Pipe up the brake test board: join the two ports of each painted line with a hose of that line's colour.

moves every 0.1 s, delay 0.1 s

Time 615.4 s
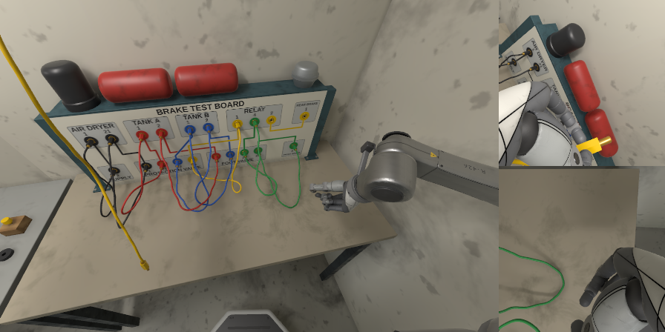C548 R549619329430556544562578499009t517533622i518569624m507547580r489544571e644570272 L419507326576509564554436446002t518462623i519438623m507451568r489453560e347531225 E499547

Lt505491497
Lt505491497
Lt505491497
Lt505491497
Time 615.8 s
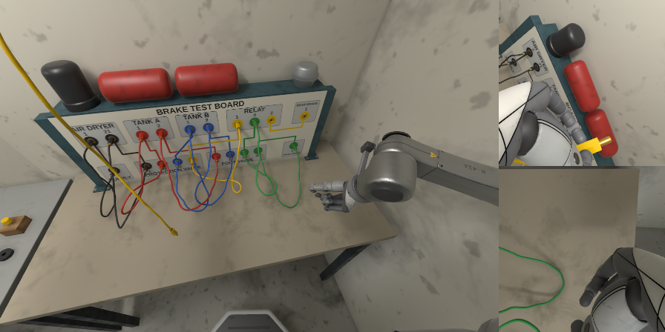C548 R549619329430556544562578499009t517533622i518569624m507547580r489544571e644570272 L419507326576509564554436446002t518462623i519438623m507451568r489453560e347531225 E499547

Lt505491497
Lt505491497
Lt505491497
Lt505491497
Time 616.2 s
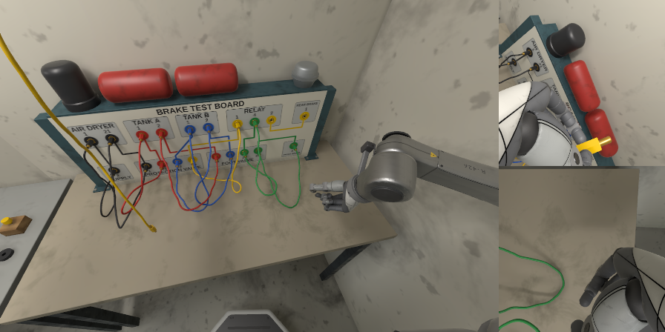C548 R549619329430556544562578499009t517533622i518569624m507547580r489544571e644570272 L419507326576509564554436446002t518462623i519438623m507451568r489453560e347531225 E499547

Lt505491497
Lt505491497
Lt505491497
Lt505491497
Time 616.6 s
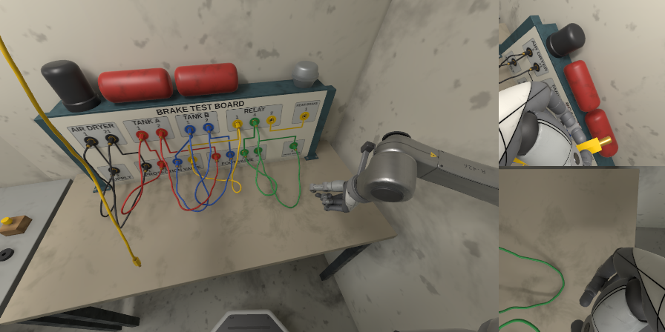C548 R549619329430556544562578499009t517533622i518569624m507547580r489544571e644570272 L419507326576509564554436446002t518462623i519438623m507451568r489453560e347531225 E499547

Lt505491497
Lt505491497
Lt505491497
Lt505491497
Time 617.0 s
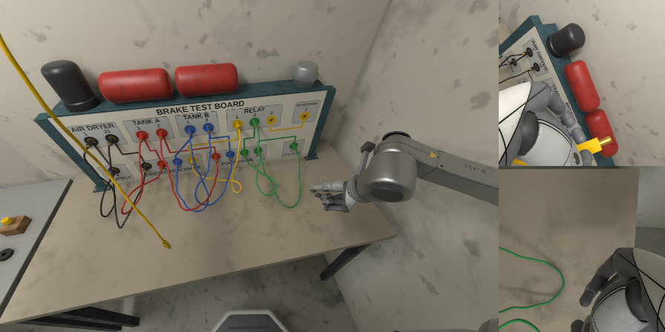C548 R549619329430556544562578499009t517533622i518569624m507547580r489544571e644570272 L419507326576509564554436446002t518462623i519438623m507451568r489453560e347531225 E499547

Lt505491497
Lt505491497
Lt505491497
Lt505491497
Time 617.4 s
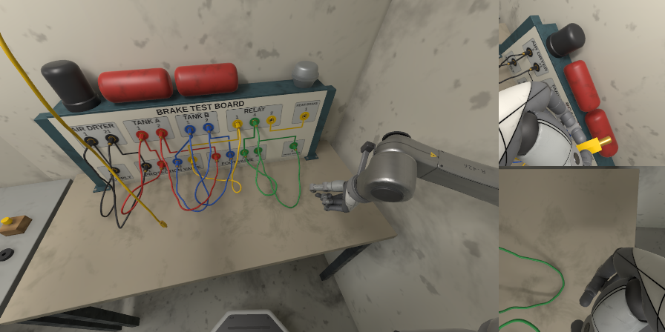C548 R549619329430556544562578499009t517533622i518569624m507547580r489544571e644570272 L419507326576509564554436446002t518462623i519438623m507451568r489453560e347531225 E499547

Lt505491497
Lt505491497
Lt505491497
Lt505491497
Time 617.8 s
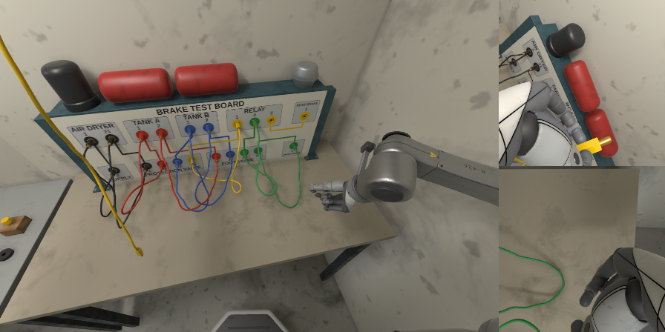C548 R549619329430556544562578499009t517533622i518569624m507547580r489544571e644570272 L419507326576509564554436446002t518462623i519438623m507451568r489453560e347531225 E499547

Lt505491497
Lt505491497
Lt505491497
Lt505491497
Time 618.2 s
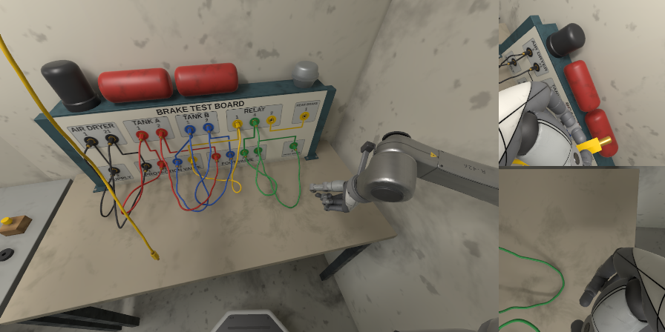C548 R549619329430556544562578499009t517533622i518569624m507547580r489544571e644570272 L419507326576509564554436446002t518462623i519438623m507451568r489453560e347531225 E499547

Lt505491497
Lt505491497
Lt505491497
Lt505491497
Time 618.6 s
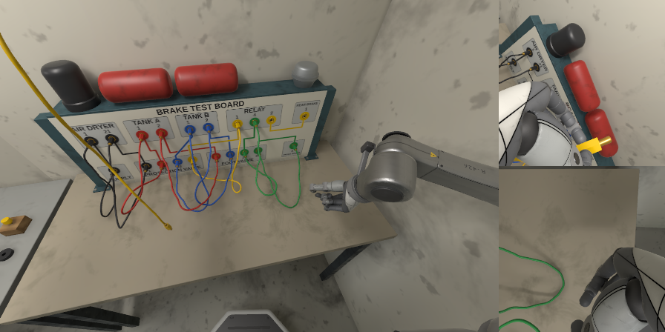C548 R549619329430556544562578499009t517533622i518569624m507547580r489544571e644570272 L419507326576509564554436446002t518462623i519438623m507451568r489453560e347531225 E499547

Lt505491497
Lt505491497
Lt505491497
Lt505491497
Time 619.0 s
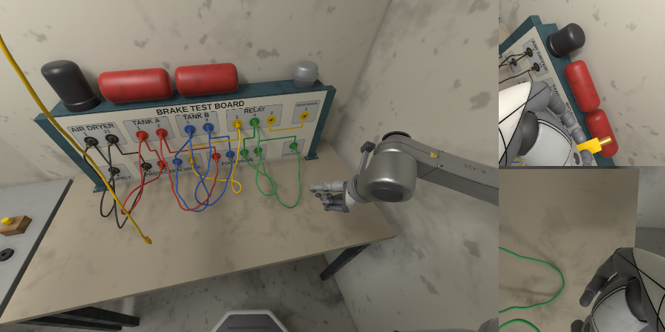C548 R549619329430556544562578499009t517533622i518569624m507547580r489544571e644570272 L419507326576509564554436446002t518462623i519438623m507451568r489453560e347531225 E499547

Lt505491497
Lt505491497
Lt505491497
Lt505491497
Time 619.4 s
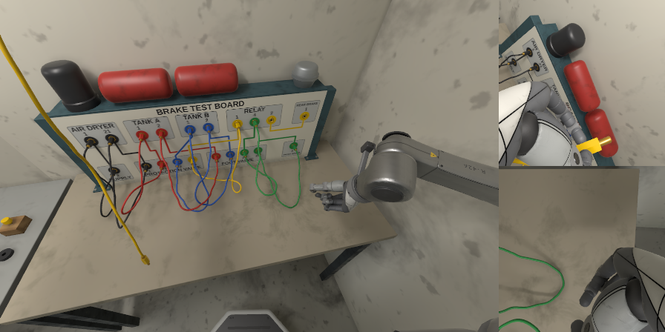C548 R549619329430556544562578499009t517533622i518569624m507547580r489544571e644570272 L419507326576509564554436446002t518462623i519438623m507451568r489453560e347531225 E499547

Lt505491497
Lt505491497
Lt505491497
Lt505491497
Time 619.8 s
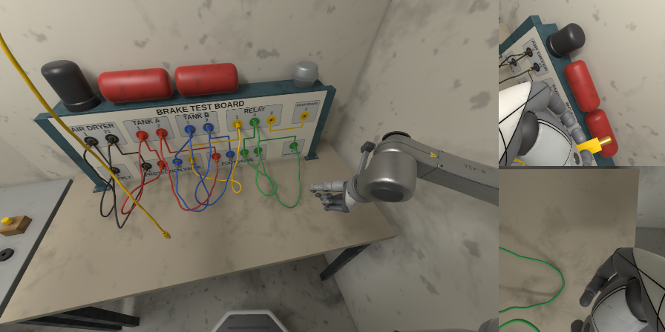C548 R549619329430556544562578499009t517533622i518569624m507547580r489544571e644570272 L419507326576509564554436446002t518462623i519438623m507451568r489453560e347531225 E499547

Lt505491497
Lt505491497
Lt505491497
Lt505491497
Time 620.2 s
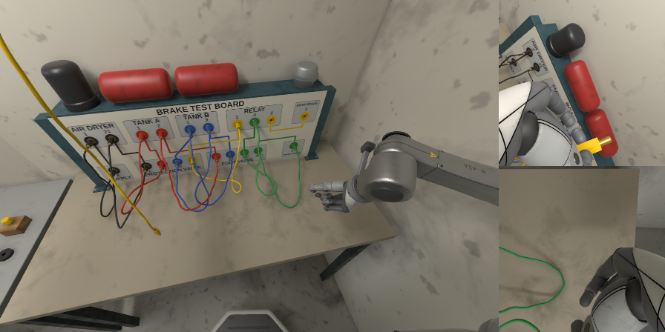C548 R549619329430556544562578499009t517533622i518569624m507547580r489544571e644570272 L419507326576509564554436446002t518462623i519438623m507451568r489453560e347531225 E499547

Lt505491497
Lt505491497
Lt505491497
Lt505491497
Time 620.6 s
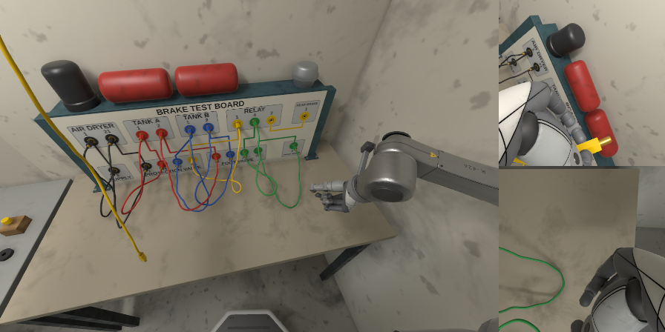C548 R549619329430556544562578499009t517533622i518569624m507547580r489544571e644570272 L419507326576509564554436446002t518462623i519438623m507451568r489453560e347531225 E499547

Lt505491497
Lt505491497
Lt505491497
Lt505491497
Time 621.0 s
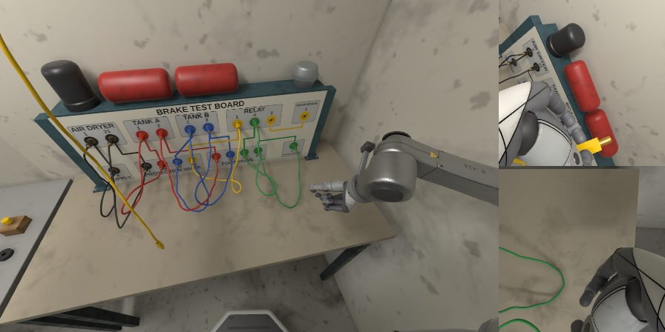C548 R549619329430556544562578499009t517533622i518569624m507547580r489544571e644570272 L419507326576509564554436446002t518462623i519438623m507451568r489453560e347531225 E499547

Lt505491497
Lt505491497
Lt505491497
Lt505491497
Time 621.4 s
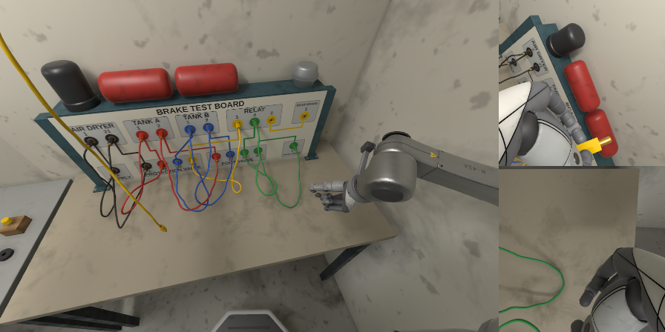C548 R549619329430556544562578499009t517533622i518569624m507547580r489544571e644570272 L419507326576509564554436446002t518462623i519438623m507451568r489453560e347531225 E499547

Lt505491497
Lt505491497
Lt505491497
Lt505491497
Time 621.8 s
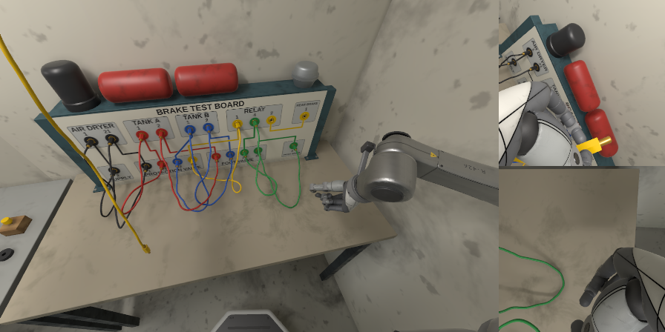C548 R549619329430556544562578499009t517533622i518569624m507547580r489544571e644570272 L419507326576509564554436446002t518462623i519438623m507451568r489453560e347531225 E499547

Lt505491497
Lt505491497
Lt505491497
Lt505491497
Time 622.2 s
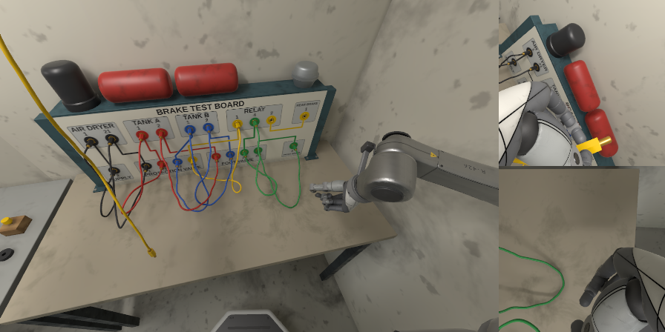C548 R549619329430556544562578499009t517533622i518569624m507547580r489544571e644570272 L419507326576509564554436446002t518462623i519438623m507451568r489453560e347531225 E499547

Lt505491497
Lt505491497
Lt505491497
Lt505491497
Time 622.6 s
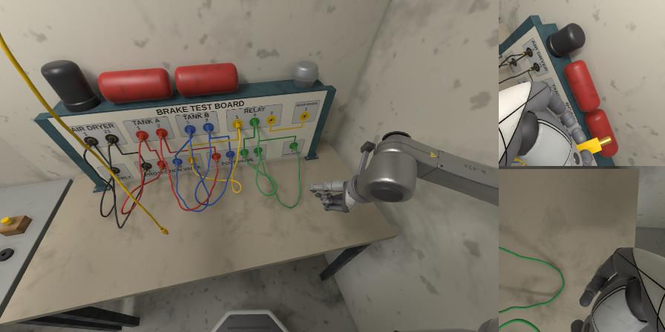C548 R549619329430556544562578499009t517533622i518569624m507547580r489544571e644570272 L419507326576509564554436446002t518462623i519438623m507451568r489453560e347531225 E499547

Lt505491497
Lt505491497
Lt505491497
Lt505491497
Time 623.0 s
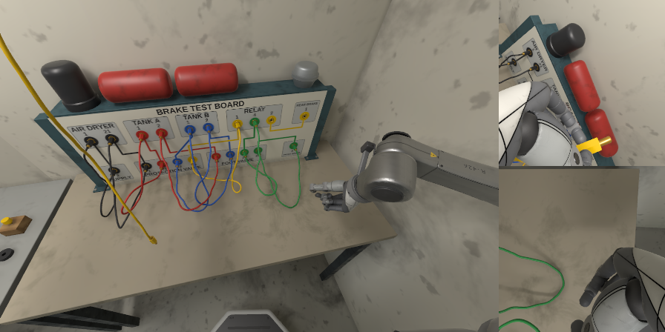C548 R549619329430556544562578499009t517533622i518569624m507547580r489544571e644570272 L419507326576509564554436446002t518462623i519438623m507451568r489453560e347531225 E499547

Lt505491497
Lt505491497
Lt505491497
Lt505491497
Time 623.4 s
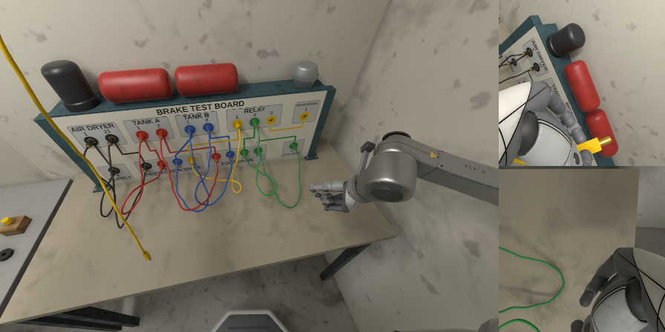C548 R549619329430556544562578499009t517533622i518569624m507547580r489544571e644570272 L419507326576509564554436446002t518462623i519438623m507451568r489453560e347531225 E499547

Lt505491497
Lt505491497
Lt505491497
Lt505491497
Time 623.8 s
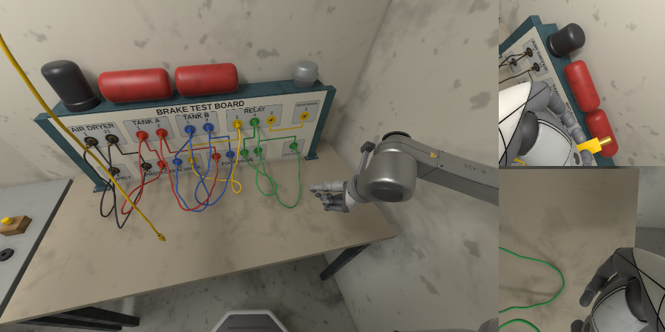C548 R549619329430556544562578499009t517533622i518569624m507547580r489544571e644570272 L419507326576509564554436446002t518462623i519438623m507451568r489453560e347531225 E499547

Lt505491497
Lt505491497
Lt505491497
Lt505491497
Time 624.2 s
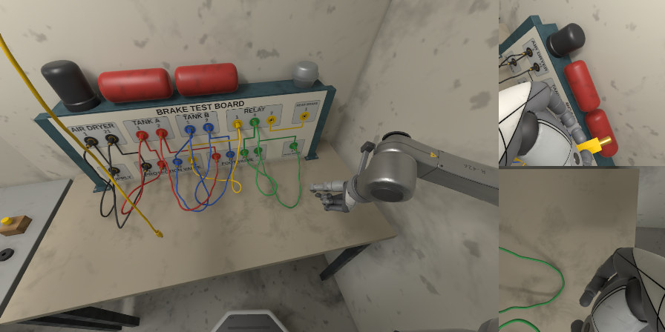C548 R549619329430556544562578499009t517533622i518569624m507547580r489544571e644570272 L419507326576509564554436446002t518462623i519438623m507451568r489453560e347531225 E499547

Lt505491497
Lt505491497
Lt505491497
Lt505491497
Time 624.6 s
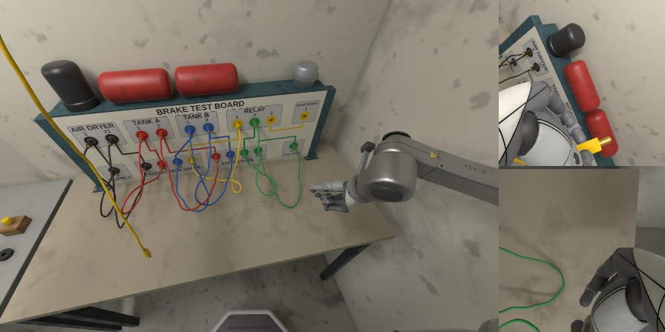C548 R549619329430556544562578499009t517533622i518569624m507547580r489544571e644570272 L419507326576509564554436446002t518462623i519438623m507451568r489453560e347531225 E499547

Lt505491497
Lt505491497
Lt505491497
Lt505491497
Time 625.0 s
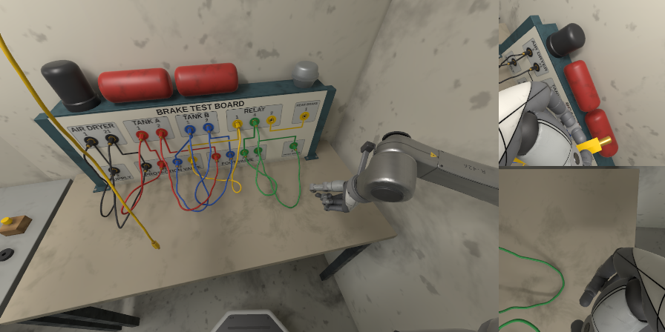C548 R549619329430556544562578499009t517533622i518569624m507547580r489544571e644570272 L419507326576509564554436446002t518462623i519438623m507451568r489453560e347531225 E499547

Lt505491497
Lt505491497
Lt505491497
Lt505491497
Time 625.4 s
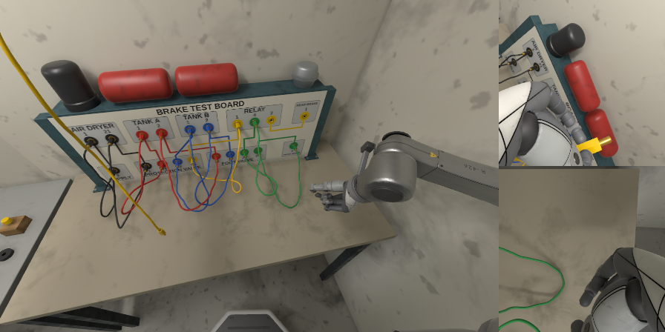C548 R549619329430556544562578499009t517533622i518569624m507547580r489544571e644570272 L419507326576509564554436446002t518462623i519438623m507451568r489453560e347531225 E499547

Lt505491497
Lt505491497
Lt505491497
Lt505491497
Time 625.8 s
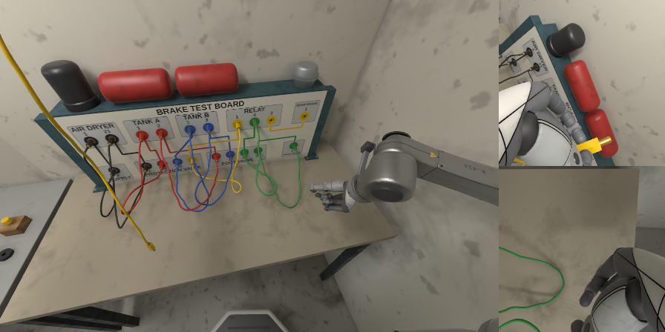C548 R549619329430556544562578499009t517533622i518569624m507547580r489544571e644570272 L419507326576509564554436446002t518462623i519438623m507451568r489453560e347531225 E499547

Lt505491497
Lt505491497
Lt505491497
Lt505491497
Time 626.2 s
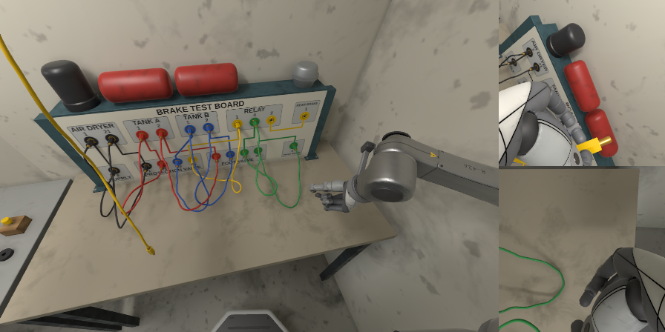C548 R549619329430556544562578499009t517533622i518569624m507547580r489544571e644570272 L419507326576509564554436446002t518462623i519438623m507451568r489453560e347531225 E499547

Lt505491497
Lt505491497
Lt505491497
Lt505491497
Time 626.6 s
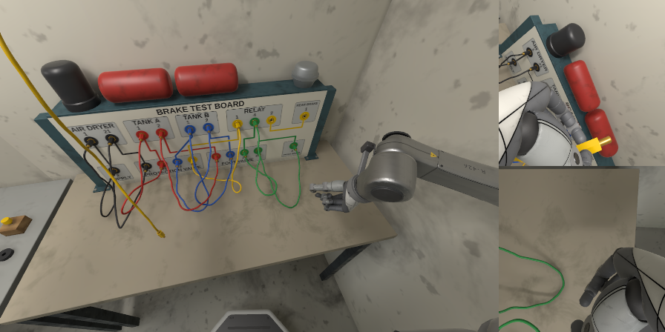C548 R549619329430556544562578499009t517533622i518569624m507547580r489544571e644570272 L419507326576509564554436446002t518462623i519438623m507451568r489453560e347531225 E499547

Lt505491497
Lt505491497
Lt505491497
Lt505491497
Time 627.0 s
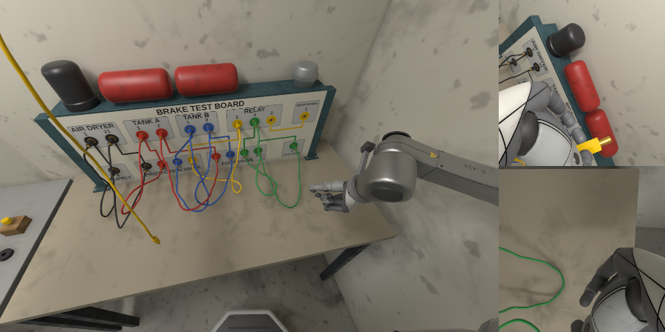C548 R549619329430556544562578499009t517533622i518569624m507547580r489544571e644570272 L419507326576509564554436446002t518462623i519438623m507451568r489453560e347531225 E499547

Lt505491497
Lt505491497
Lt505491497
Lt505491497
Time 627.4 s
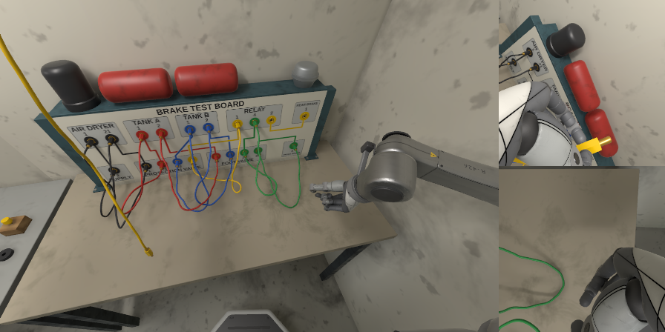C548 R549619329430556544562578499009t517533622i518569624m507547580r489544571e644570272 L419507326576509564554436446002t518462623i519438623m507451568r489453560e347531225 E499547

Lt505491497
Lt505491497
Lt505491497
Lt505491497
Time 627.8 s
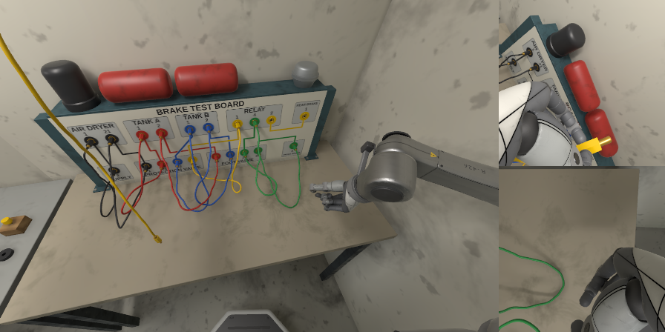C548 R549619329430556544562578499009t517533622i518569624m507547580r489544571e644570272 L419507326576509564554436446002t518462623i519438623m507451568r489453560e347531225 E499547

Lt505491497
Lt505491497
Lt505491497
Lt505491497
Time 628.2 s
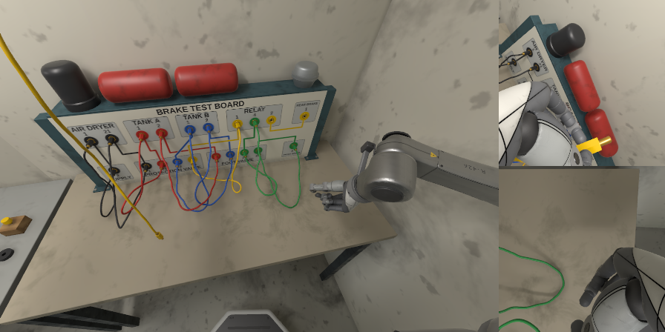C548 R549619329430556544562578499009t517533622i518569624m507547580r489544571e644570272 L419507326576509564554436446002t518462623i519438623m507451568r489453560e347531225 E499547

Lt505491497
Lt505491497
Lt505491497
Lt505491497
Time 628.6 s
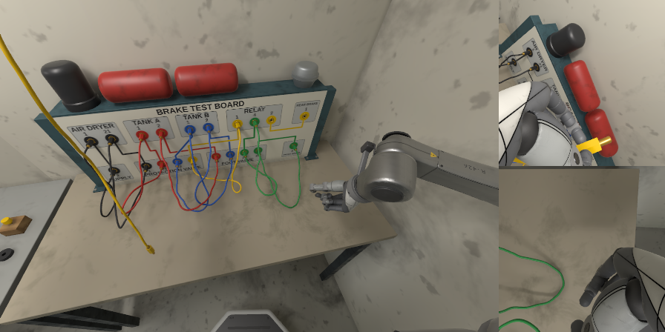C548 R549619329430556544562578499009t517533622i518569624m507547580r489544571e644570272 L419507326576509564554436446002t518462623i519438623m507451568r489453560e347531225 E499547

Lt505491497
Lt505491497
Lt505491497
Lt505491497
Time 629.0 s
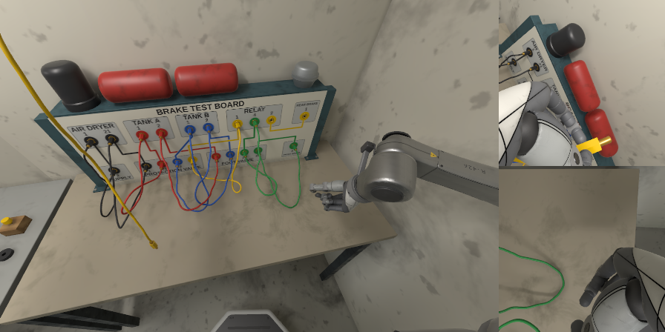C548 R549619329430556544562578499009t517533622i518569624m507547580r489544571e644570272 L419507326576509564554436446002t518462623i519438623m507451568r489453560e347531225 E499547

Lt505491497
Lt505491497
Lt505491497
Lt505491497
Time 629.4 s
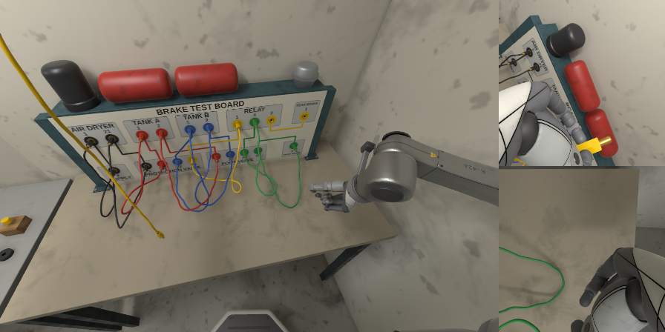C548 R549619329430556544562578499009t517533622i518569624m507547580r489544571e644570272 L419507326576509564554436446002t518462623i519438623m507451568r489453560e347531225 E499547

Lt505491497
Lt505491497
Lt505491497
Lt505491497
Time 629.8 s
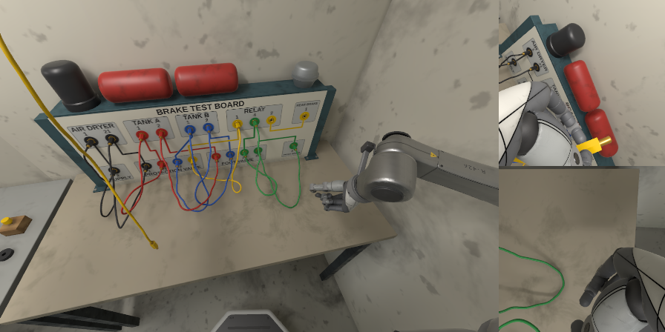C548 R549619329430556544562578499009t517533622i518569624m507547580r489544571e644570272 L419507326576509564554436446002t518462623i519438623m507451568r489453560e347531225 E499547

Lt505491497
Lt505491497
Lt505491497
Lt505491497
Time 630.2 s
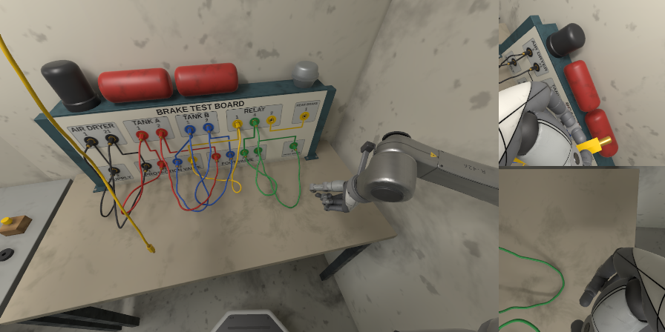C548 R549619329430556544562578499009t517533622i518569624m507547580r489544571e644570272 L419507326576509564554436446002t518462623i519438623m507451568r489453560e347531225 E499547

Lt505491497
Lt505491497
Lt505491497
Lt505491497
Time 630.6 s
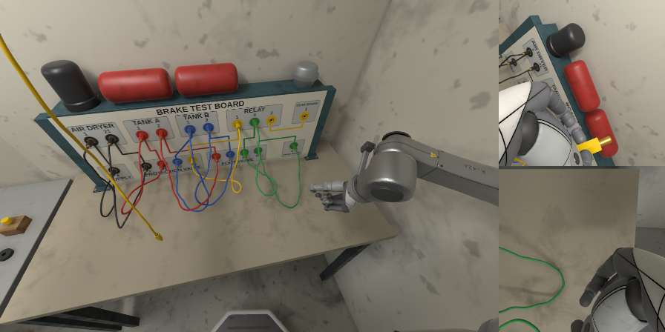C548 R549619329430556544562578499009t517533622i518569624m507547580r489544571e644570272 L419507326576509564554436446002t518462623i519438623m507451568r489453560e347531225 E499547

Lt505491497
Lt505491497
Lt505491497
Lt505491497
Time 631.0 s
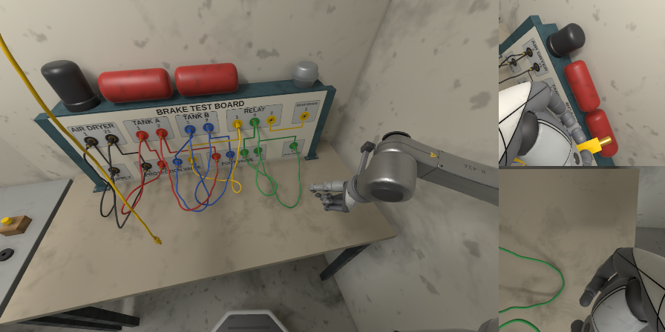C548 R549619329430556544562578499009t517533622i518569624m507547580r489544571e644570272 L419507326576509564554436446002t518462623i519438623m507451568r489453560e347531225 E499547

Lt505491497
Lt505491497
Lt505491497
Lt505491497
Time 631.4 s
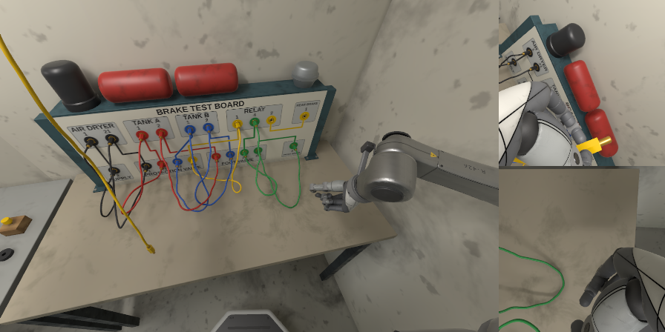C548 R549619329430556544562578499009t517533622i518569624m507547580r489544571e644570272 L419507326576509564554436446002t518462623i519438623m507451568r489453560e347531225 E499547

Lt505491497
Lt505491497
Lt505491497
Lt505491497
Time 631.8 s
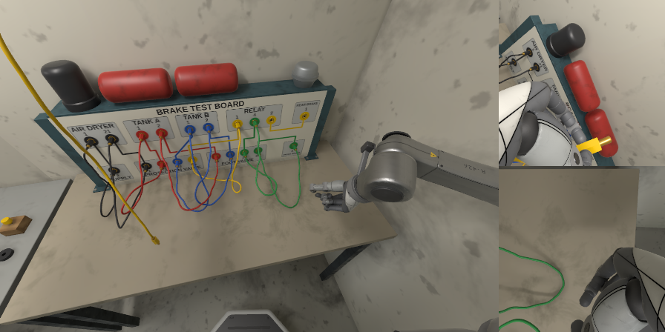C548 R549619329430556544562578499009t517533622i518569624m507547580r489544571e644570272 L419507326576509564554436446002t518462623i519438623m507451568r489453560e347531225 E499547

Lt505491497
Lt505491497
Lt505491497
Lt505491497
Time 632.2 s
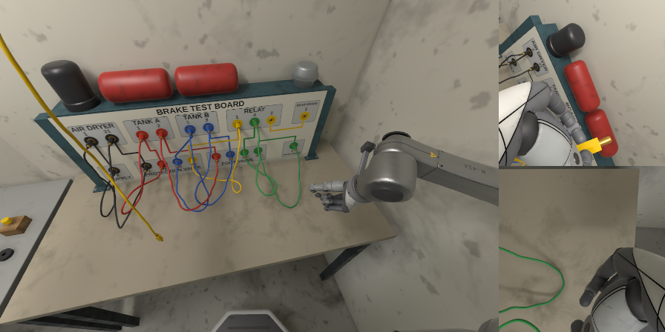C548 R549619329430556544562578499009t517533622i518569624m507547580r489544571e644570272 L419507326576509564554436446002t518462623i519438623m507451568r489453560e347531225 E499547

Lt505491497i502510495
Lt505491497
Lt505491497
Lt505491497
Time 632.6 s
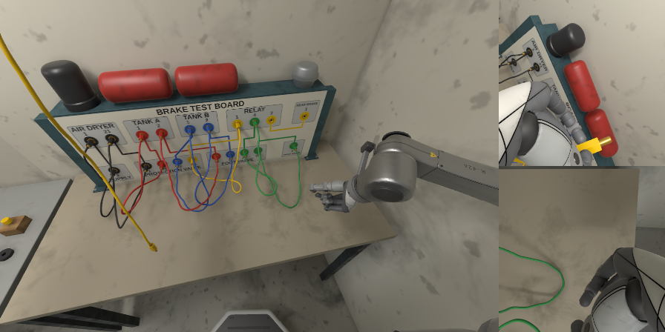C548 R549619329430556544562578499009t517533622i518569624m507547580r489544571e644570272 L419507326576509564554436446002t518462623i519438623m507451568r489453560e347531225 E499547

Lt505491497
Lt505491497
Lt505491497
Lt505491497
